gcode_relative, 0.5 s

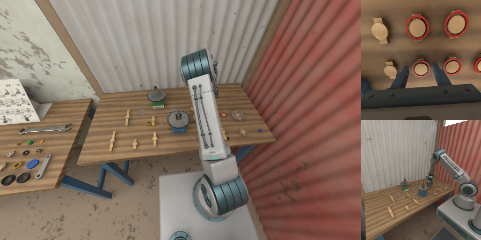R 557 -96 22, 0 0 -100, 2 -100 0, 54. Base. Head -7 52. Camera -2 141 730, 61 -7 -79, -12 -99 0

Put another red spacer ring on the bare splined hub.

G91 G1 X-0.2 Y0.0 Z11.7 A0.0 B0.0 C0.0 S29.3
